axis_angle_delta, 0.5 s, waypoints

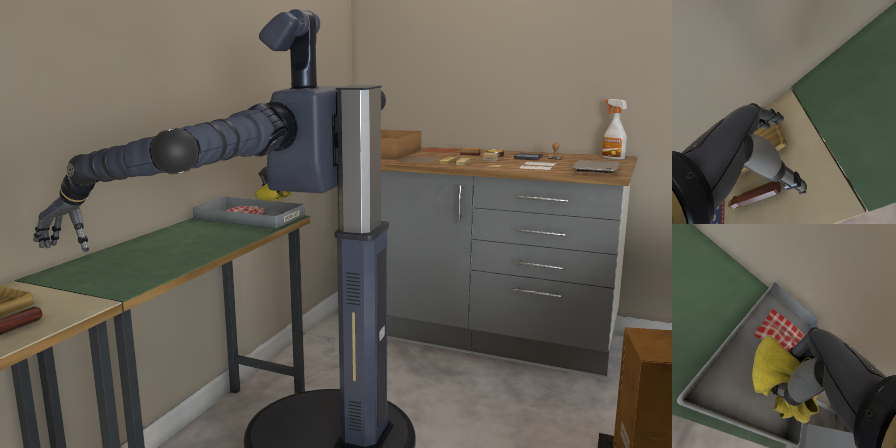R 392 -422 97, 0 0 -100, 100 -10 0, 10, tips 16 19 124, 19 45 124, 4 45 125, -13 47 122, -28 49 110. L 492 469 145, -1 0 -100, -99 10 1, 96, tips 15 12 123, 21 -106 124, 4 -106 126, -13 -107 121, -28 -105 102. Base. Camera -706 1667 585, 36 -90 -25, -93 -37 -2

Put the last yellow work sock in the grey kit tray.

right position: -0.1 -0.3 -0.5; rotation: -0.97 0.01 -0.25 0.1; gripper: 0.0; thumb: 0.1 1.7 -0.3; index: 0.0 -0.9 -0.4; middle: 0.0 -0.4 -0.2; ring: 0.0 0.1 0.0; little: 0.0 0.0 0.0
left position: 0.0 0.0 0.0; thumb: 0.0 0.0 0.1; index: 0.0 0.0 0.0; middle: 0.0 0.0 0.0; ring: 0.0 0.0 0.0; little: 0.1 0.0 0.0
base: 0.0 0.0 0.0
